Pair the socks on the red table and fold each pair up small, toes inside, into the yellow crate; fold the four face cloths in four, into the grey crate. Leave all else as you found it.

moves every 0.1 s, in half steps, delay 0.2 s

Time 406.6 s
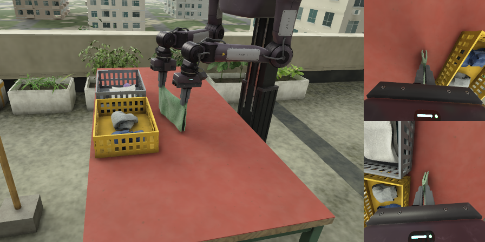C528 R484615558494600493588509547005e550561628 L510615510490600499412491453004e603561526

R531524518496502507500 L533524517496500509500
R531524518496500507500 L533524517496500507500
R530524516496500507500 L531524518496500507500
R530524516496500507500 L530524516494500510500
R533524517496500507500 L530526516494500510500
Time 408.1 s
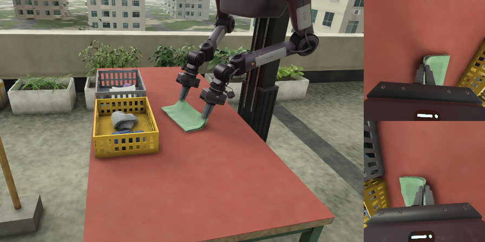C528 R509637571472594481583534545005e566552653 L535637523469594487417467456004e633551542

R517512510497500505500 L516512509497500505500
R510506506 L510508506
R502502501500500502500
hold
hold
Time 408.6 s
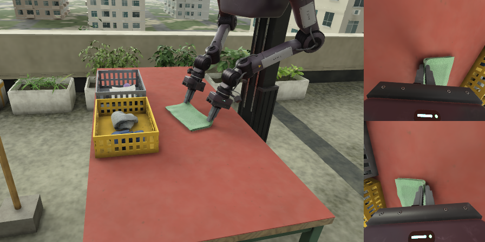C528 R515641574468592478581539543005e569550656 L540642526464592485419461457004e638548543

hold
hold
L500498500
R500500498
hold
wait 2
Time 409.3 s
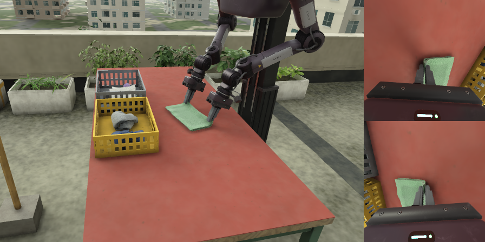C528 R515641574467592479581539543005e569550656 L540641526464592485419461457004e638548543

R502500501500500500506 L500500500499500502510
R505500505500500498517 L502500501498500500518
R519496512503500495500 L518496508501500496500
R533488517506500490520 L533490517504500493521
R535472519509500484500e506488517 L537474520509500486500
R533460517512496481504 L535460517512500479515
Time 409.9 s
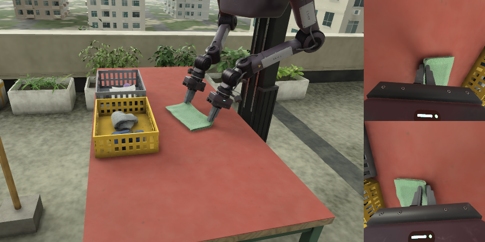C528 R516641575469593479582537544018e570549656 L542641527465593485418462457004e638547543

R518464508513486485500 L521464503508500482500
R503474497513476493504 L508476490504502489504
R493478487512470497500 L501478479502502491500
R490476482512468497504 L502474471500502492504
R491476479512468497500 L505474466500502492500
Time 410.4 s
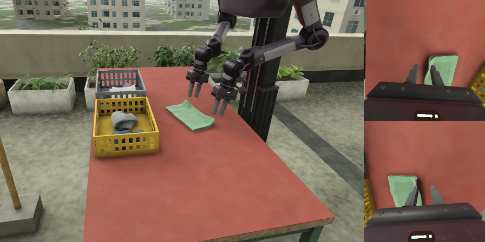C528 R523633578483598487581522555033e568548660 L549633529478597492414477455032e641545543

R490478476510470498503 L506474464501502494505
R490484476508470500500 L505476466499502494500
R492490475508468500500 L503480470501504494506
R492494475506468499500 L504482472501504496500
R491496471504468499505 L504484474501504498506
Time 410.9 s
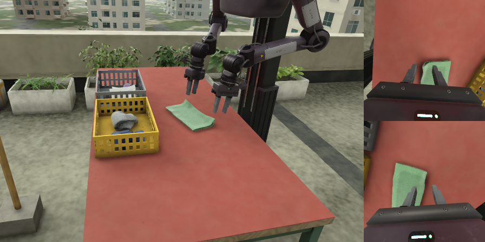C528 R520627572487599492560514578040e556552658 L550626520485599492411483457041e641546539

R492498467504468501500 L504484474501504498500
R491496463504468501503 L504484474500506498506
R490496463504470499500 L504484472499506496500
R491496463504470499500 L504486472501504496506
R494498464504468501500 L504486472501504498500
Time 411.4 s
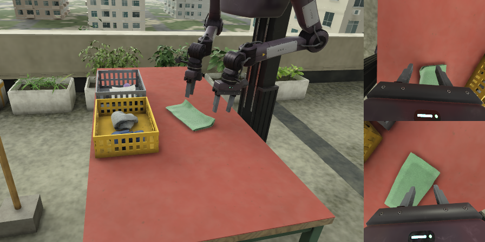C528 R517626564489599494533509594048e550556651 L550622513488599494409486461059e640547540

R494498466502468501505 L504486474501504498506
R498498472502468501500 L505486476501504498500
R503498477504468501500 L505486476500506498511
R505500478504468499500 L506486474500508498500
R507502478502468500500 L507484470500508498511
